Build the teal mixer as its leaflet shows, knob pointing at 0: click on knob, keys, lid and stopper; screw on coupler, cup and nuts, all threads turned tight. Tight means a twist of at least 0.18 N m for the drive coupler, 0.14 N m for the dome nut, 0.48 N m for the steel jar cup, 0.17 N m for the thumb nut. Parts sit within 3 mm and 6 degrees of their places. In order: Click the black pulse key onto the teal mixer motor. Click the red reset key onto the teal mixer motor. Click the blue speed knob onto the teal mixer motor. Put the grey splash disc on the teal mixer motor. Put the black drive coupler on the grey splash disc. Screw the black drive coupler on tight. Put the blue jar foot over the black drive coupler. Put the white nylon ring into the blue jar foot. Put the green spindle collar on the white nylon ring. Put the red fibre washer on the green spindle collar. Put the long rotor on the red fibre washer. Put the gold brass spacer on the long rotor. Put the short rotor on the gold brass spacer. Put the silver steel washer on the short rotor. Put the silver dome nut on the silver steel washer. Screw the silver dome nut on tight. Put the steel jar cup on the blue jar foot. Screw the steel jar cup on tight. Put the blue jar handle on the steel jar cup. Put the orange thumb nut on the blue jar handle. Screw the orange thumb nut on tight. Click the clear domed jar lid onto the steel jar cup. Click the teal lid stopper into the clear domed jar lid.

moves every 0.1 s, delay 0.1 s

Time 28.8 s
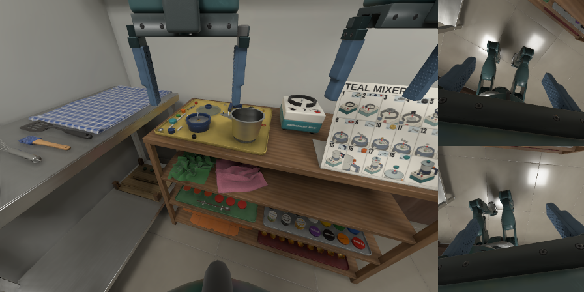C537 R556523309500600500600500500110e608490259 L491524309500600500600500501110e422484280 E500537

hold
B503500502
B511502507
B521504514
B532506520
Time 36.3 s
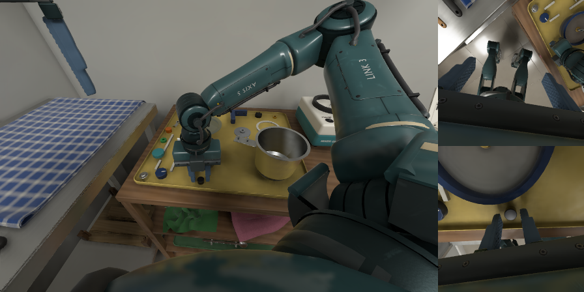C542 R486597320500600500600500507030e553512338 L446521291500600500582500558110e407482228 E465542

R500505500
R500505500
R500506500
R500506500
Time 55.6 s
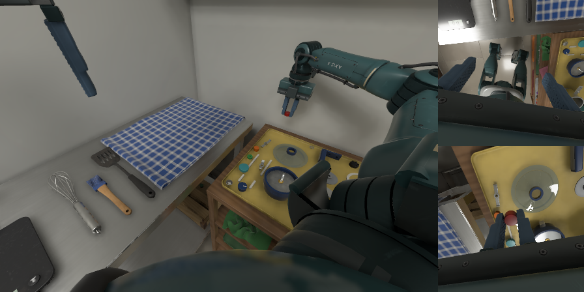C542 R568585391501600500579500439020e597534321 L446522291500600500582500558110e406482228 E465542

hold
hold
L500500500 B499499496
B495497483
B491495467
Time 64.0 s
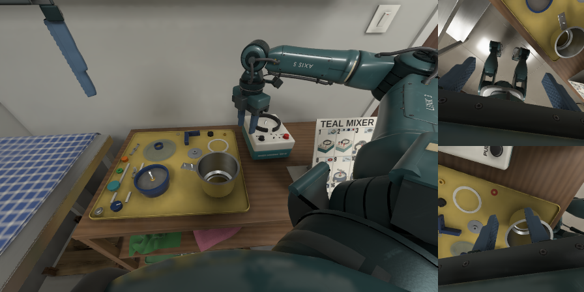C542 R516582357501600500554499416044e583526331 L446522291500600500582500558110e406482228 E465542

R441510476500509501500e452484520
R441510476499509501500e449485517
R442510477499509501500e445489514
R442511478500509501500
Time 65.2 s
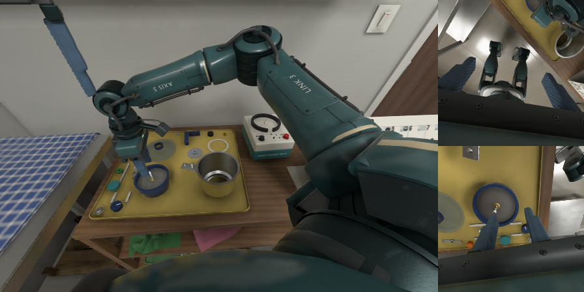C542 R442594327501600500518500402044e514521335 L446522291500600500582500558110e406482228 E465542

R448526480500509501500
R454533483500509500500
R468537489500508500500
R483537495500506501500
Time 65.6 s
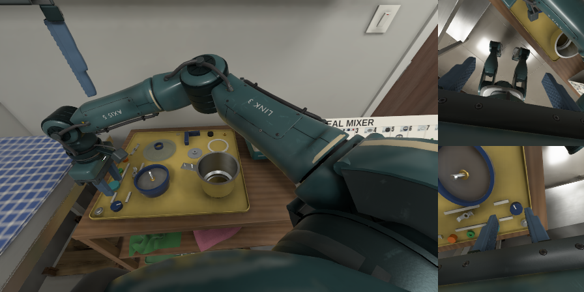C542 R417607317502600499503499400044e488535321 L446522291500600500582500558110e406482228 E465542

R493528500
R498518502
R500508502
hold
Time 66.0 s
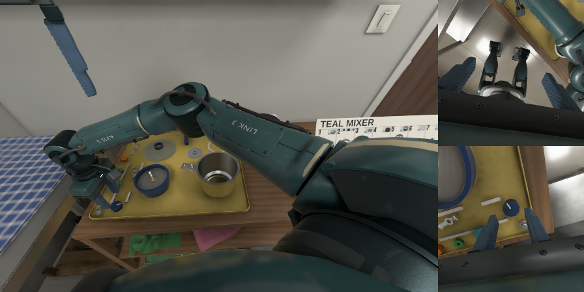C542 R414618316501600499499499400044e486540319 L446522291500600500582500558110e406482228 E465542

R500500501
hold
hold
R500502500
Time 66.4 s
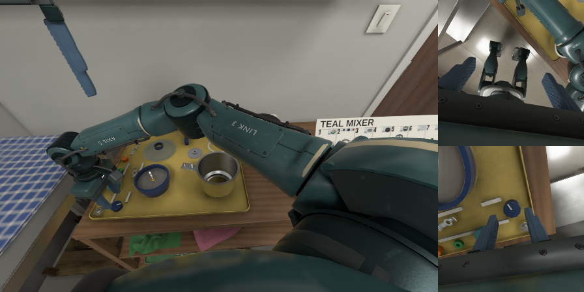C542 R415618316500600499499499400044e486541319 L446522291500600500582500558110e406482228 E465542

R499505500
R498506500
R499505499
R499505499
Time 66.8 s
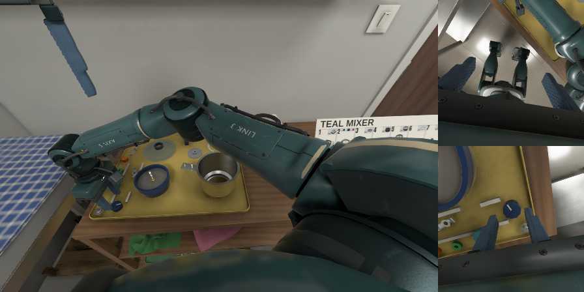C542 R414620316500600499499499400044e486542318 L446522291500600500582500558110e406482228 E465542

R499506500
R499506501501500500500
R499506500
R498505500
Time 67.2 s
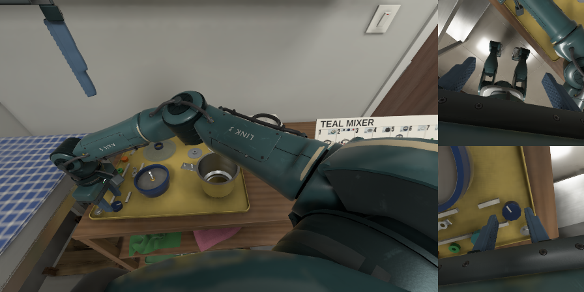C542 R414623316500600500499500400044e485543318 L446522291500600500582500558110e406482228 E465542

R499505500
R500506500
R500506500
R500505500
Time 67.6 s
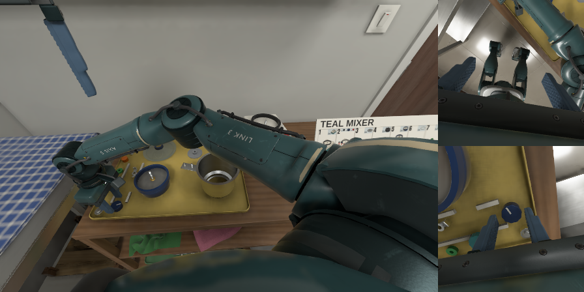C542 R413625316500600500499500400044e484545317 L446522291500600500582500558110e406482228 E465542

R500505500
R500506500
R500506500
R500506500
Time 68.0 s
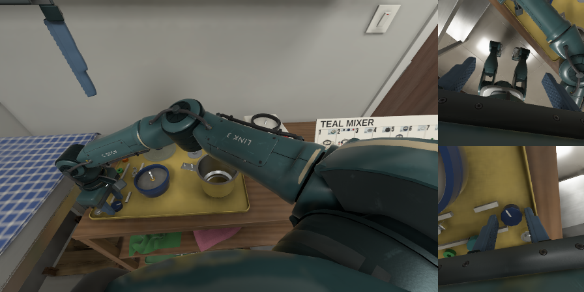C542 R413628316500600500499500400044e484547316 L446522291500600500582500558110e406482228 E465542

R500506500
R500506500
R500505500
R500505500
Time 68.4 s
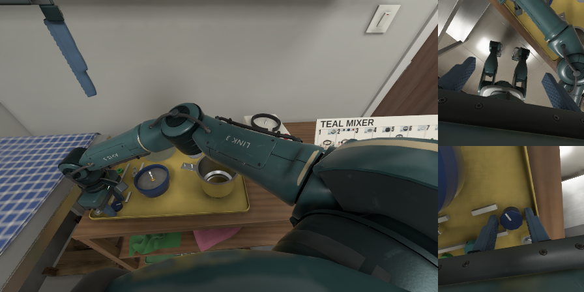C542 R413630316500600500499500400044e484548316 L446522291500600500582500558110e406482228 E465542

R500500500
hold
hold
hold
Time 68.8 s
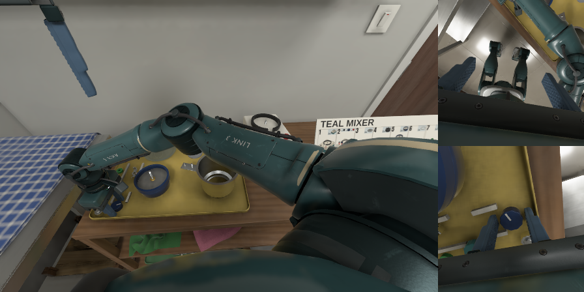C542 R413630316500600501499501400044e484548316 L446522291500600500582500558110e406482228 E465542

hold
hold
R500499501
R501499501499500500480
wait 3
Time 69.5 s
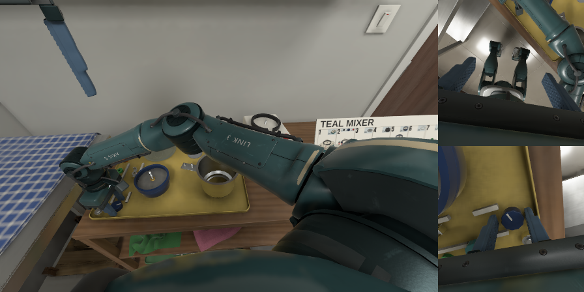C542 R414630316500600500499500400044e484548316 L446522291500600500582500558110e406482228 E465542

hold
hold
hold
hold
R500490500
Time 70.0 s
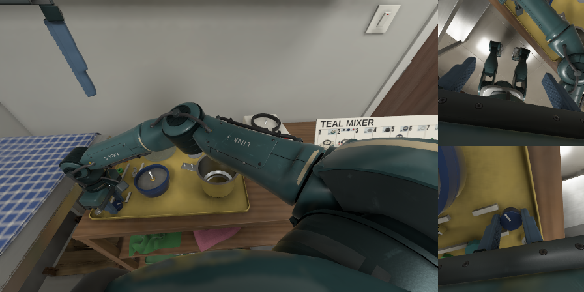C542 R414630316500600500499500400032e484548316 L446522291500600500582500558110e406482228 E465542

R500478500
R504465502500496500500
R512457505500492500500
R525457511500489501500
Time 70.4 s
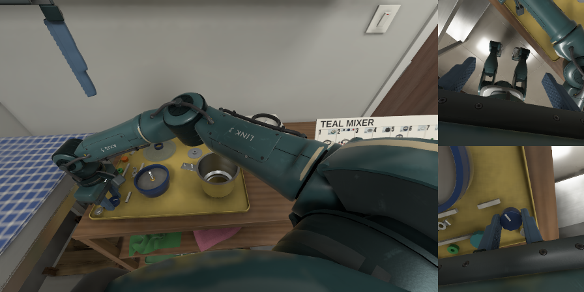C542 R415618317500600500503500400032e488539321 L446522291500600500582500558110e406482228 E465542

R538462516500487500500
R548471521500486500500
R552479523500486500500
R555485524500486499500
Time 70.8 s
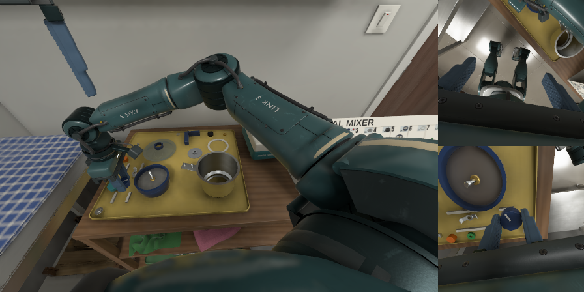C542 R430604323499600500520500402032e502529331 L446522291500600500582500558110e406482228 E465542

R556489524500486499500e554488519
R557492525500486499500e557491515
R557494525500486499500e556493510
R557495525500486499500
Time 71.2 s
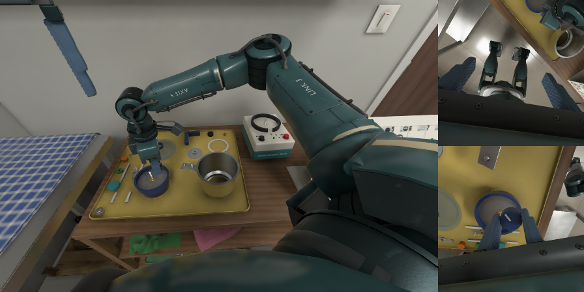C542 R457598335499600500543500410032e533523341 L446522291500600500582500558110e406482228 E465542

R556494525500486500500
R557493525500486499500
R557493524500486499500
R556494524500486499500e554503489
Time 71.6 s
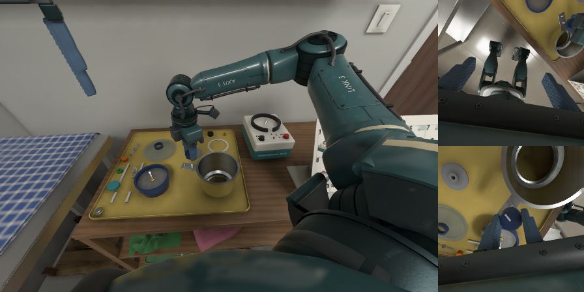C542 R479595344499600500559500420032e553523341 L446522291500600500582500558110e406482228 E465542

R556494524501486499500
R556493525501487500500
R556493524500487499500
R556493524500486499500
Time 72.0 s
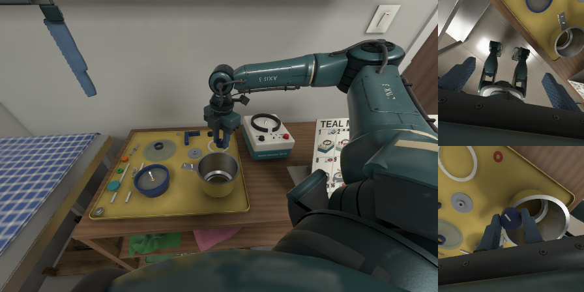C542 R507592356499600500576501436032e581528333 L446522291500600500582500558110e406482228 E465542

R556493524500486499500
R556493524500486499500
R556494525501486499500
R555498525501486500500
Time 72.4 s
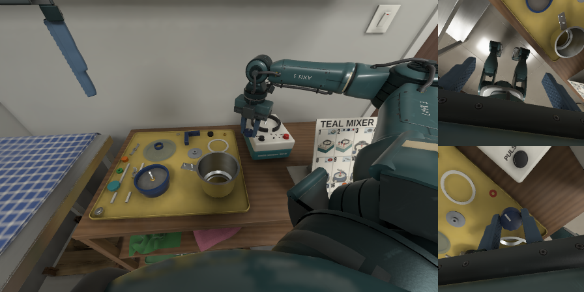C542 R529589366500600499587500451032e593533325 L446522291500600500582500558110e406482228 E465542

R553504523500486500500
R542514518500488499500
R529521513500491499500
R515520507500494499500
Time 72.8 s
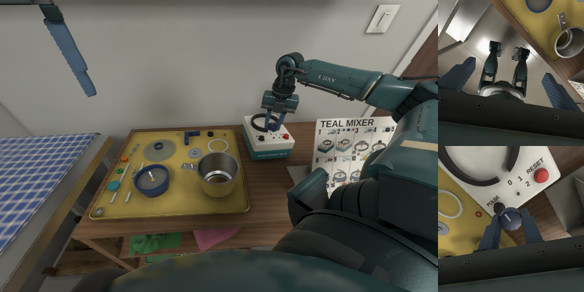C542 R552593376500600499596500471032e601539318 L446522291500600500582500558110e406482228 E465542

R504515502
R500508500501499500500
hold
hold
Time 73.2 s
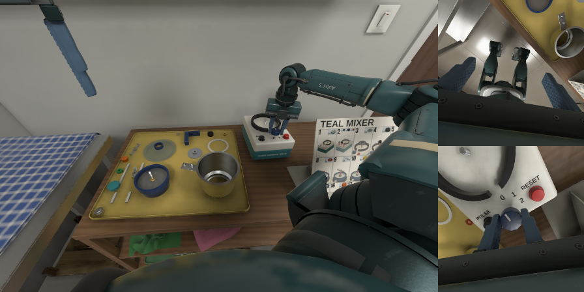C542 R555598377500600500597500475032e601539317 L446522291500600500582500558110e406482228 E465542

hold
R500500501
R500501501500499499500
R500502501
R500504500500499500500
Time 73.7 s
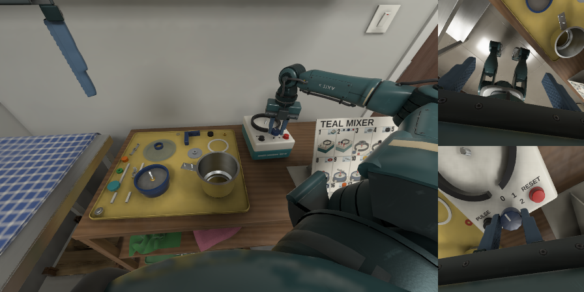C542 R555598377501600500597499476032e601539318 L446522291500600500582500558110e406482228 E465542

R500505500
R500506500
R500506500
R500506500
